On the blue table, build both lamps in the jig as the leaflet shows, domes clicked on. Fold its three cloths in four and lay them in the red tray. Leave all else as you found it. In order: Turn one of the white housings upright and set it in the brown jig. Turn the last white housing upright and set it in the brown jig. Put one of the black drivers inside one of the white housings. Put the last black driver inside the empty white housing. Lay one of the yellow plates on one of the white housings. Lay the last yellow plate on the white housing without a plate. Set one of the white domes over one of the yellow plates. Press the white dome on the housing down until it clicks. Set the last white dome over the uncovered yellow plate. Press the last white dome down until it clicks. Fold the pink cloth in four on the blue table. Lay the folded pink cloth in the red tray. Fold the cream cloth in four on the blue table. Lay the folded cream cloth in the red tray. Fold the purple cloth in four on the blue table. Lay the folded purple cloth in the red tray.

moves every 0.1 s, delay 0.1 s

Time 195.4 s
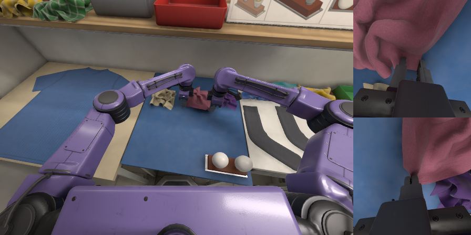C558 R549633349500600500520500598002e610568293 L511640365500600500481500402024e448576310 E500557

hold
L500502500500500500497
hold
L500502500500500500497
hold
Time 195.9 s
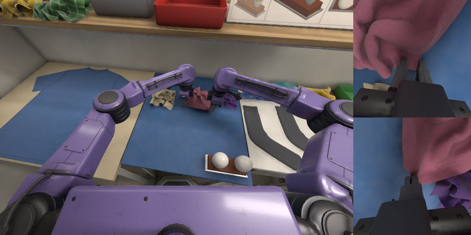C558 R549633349500600500520500598002e610568293 L511640365500600500481500402019e448576310 E500557

L500502500500500500497
hold
hold
hold
L500502500499500500497
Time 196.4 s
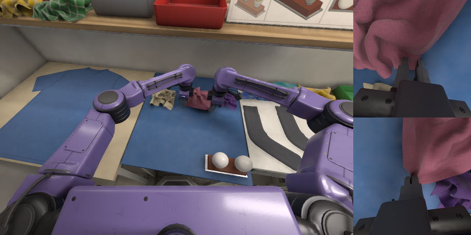C558 R549633349500600500520500598002e610568293 L511640365500600500481500402016e448576310 E500557

hold
L500502500500500500497
hold
hold
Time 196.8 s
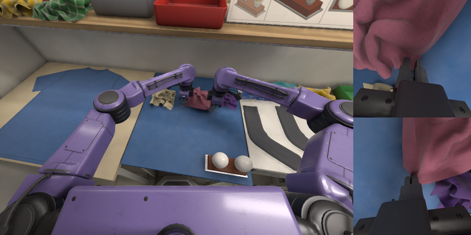C558 R549633349500600500520500598002e610568293 L511640365500600500481500402011e448576310 E500557

hold
L500502500499500500497
L500502500499500500507
L500502500500500500497
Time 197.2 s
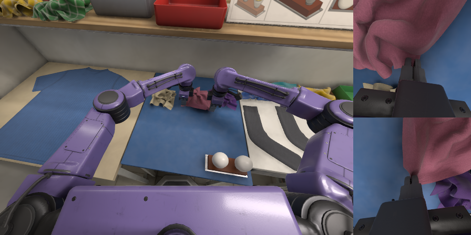C558 R549633349500600500520500598002e610568293 L511640365500600500481500402007e449576310 E500557

L499502500500500500497
hold
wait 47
L500497500
L500493501500500500540
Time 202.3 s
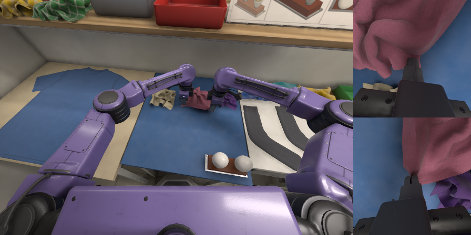C558 R549633349500600500520500598002e610568293 L511640365500600500481500402000e448576310 E500557

L501492505500500500540
L501494507500500500528
L501498507
hold
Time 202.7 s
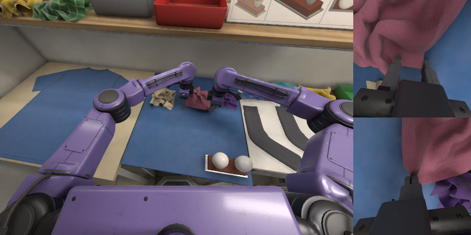C558 R549633349500600500520500598002e610568292 L511637366500600500481500402042e450575310 E500557

hold
hold
hold
L500503499
L500506500
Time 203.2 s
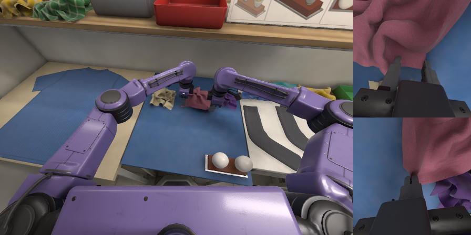C558 R549633349500600500520500598002e610568292 L511637367500600500482500402042e451575309 E500557

L500508500
L500507500
hold
hold
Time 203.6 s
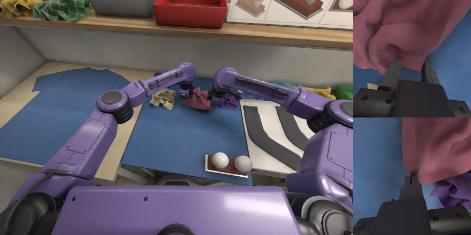C558 R549633349500600500520500598002e610568292 L511639367500600500482500402042e451576309 E500557

hold
L500503499499500500497
L500503499499500500496
hold
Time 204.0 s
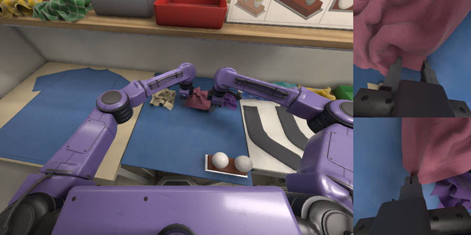C558 R549633349500600500520500598002e610568293 L511639367500600500482500402038e451576309 E500557

L500503499499500500497
hold
L500503499499500500497
hold
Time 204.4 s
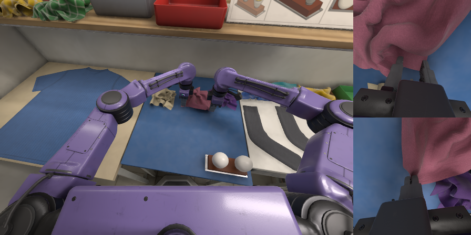C558 R549633349500600500520500598002e610568293 L511639367500600500482500402032e451576309 E500557

L500503499499500500497
hold
L500503499499500500497
hold
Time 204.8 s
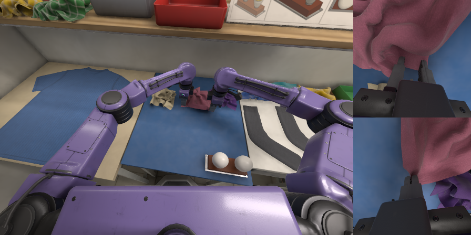C558 R549633349500600500520500598002e610568293 L511639367501600500482500402027e451576309 E500557

L500503499499500500497
hold
L500503498499500500497
hold
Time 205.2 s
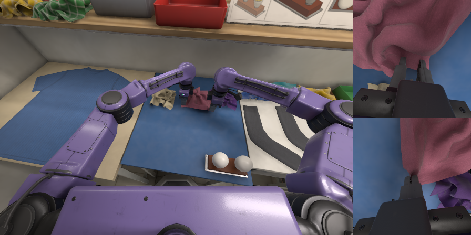C558 R549633349500600500520500598002e610568293 L511639368501600500482500402022e451576309 E500557

L499503499499500500497
hold
L499503499499500500497
hold
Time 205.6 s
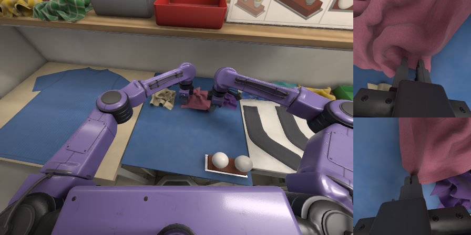C558 R549633349500600500520500598002e610568293 L511639367501600500481500402016e451576309 E500557

L500503499499500500497
hold
L500503499499500501497
hold
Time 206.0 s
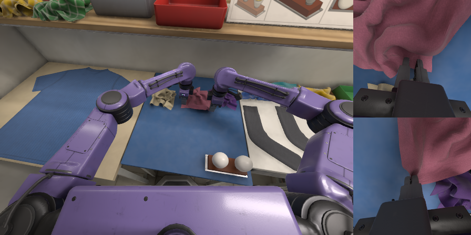C558 R549633349500600500520500598002e610568293 L511639367501600500481500402011e451576309 E500557

L499503499500500500497
hold
L499503499499500500497
hold
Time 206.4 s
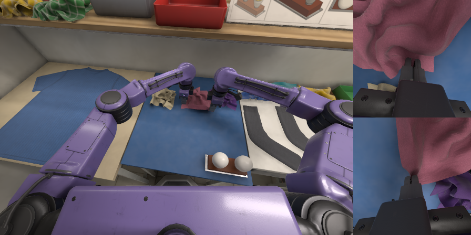C558 R549633349500600500520500598002e610568293 L511639367501600501481501402000e450576310 E500557

hold
hold
hold
L500496499
L499491498500500500540e496499501
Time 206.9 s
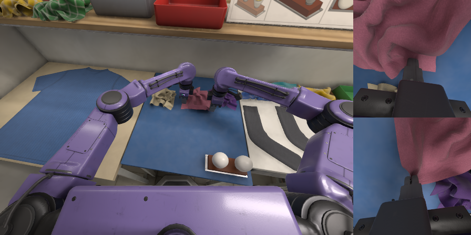C558 R549633349500600500520500598002e610568293 L511639367501600500481500402000e451576309 E500557

L498490489500500500540
L496493481500500500530
L496498482
L497499490
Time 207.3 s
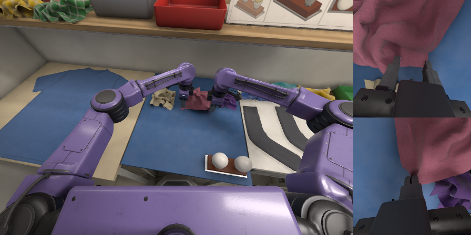C558 R549634349500600500520500598002e610568292 L511637363500600500481500402046e447576310 E500557

hold
hold
hold
L503503500500498500496
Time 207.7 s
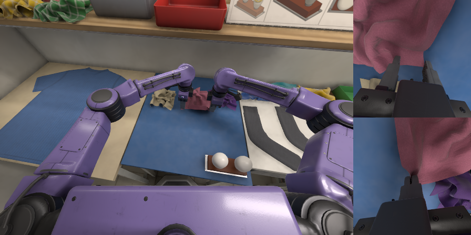C558 R549634349500600500520500598002e610568292 L510637362500600500481500402046e444575310 E500557

L505505500501497500500
L505506500
L502503500
hold
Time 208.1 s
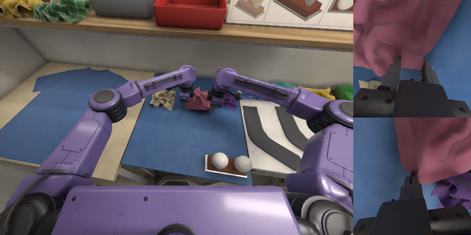C558 R549634349500600500520500598002e610568292 L511639362500600501484501401042e445576310 E500557

hold
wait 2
L500502500
L500505500
L500506500
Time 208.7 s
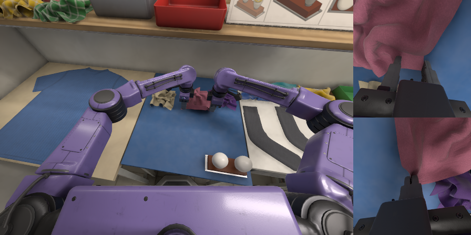C558 R549634349500600500520500598002e610568292 L511639362500600501484501401042e445576310 E500557

L500506500
hold
hold
hold
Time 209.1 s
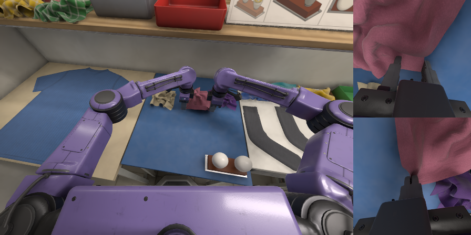C558 R549633349500600500520500598002e610568293 L512640362500600501484501401042e446576310 E500557

L500503500499500500497
hold
L500503500500500500497
hold
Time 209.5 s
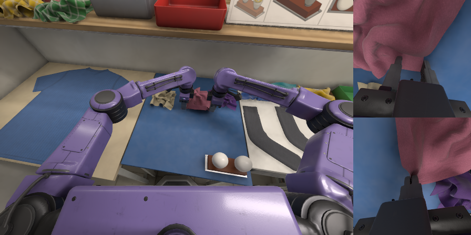C558 R549634349500600500520500598002e610568293 L512640362500600501484501401037e446576310 E500557

hold
L500503499499500500500
L500503499499500500497
hold
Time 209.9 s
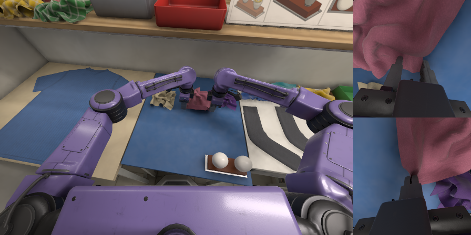C558 R549634349500600500520500598002e610568293 L512640362500600501484501401034e446576310 E500557

hold
hold
L500503500499500500497
hold
L500503500500500500497
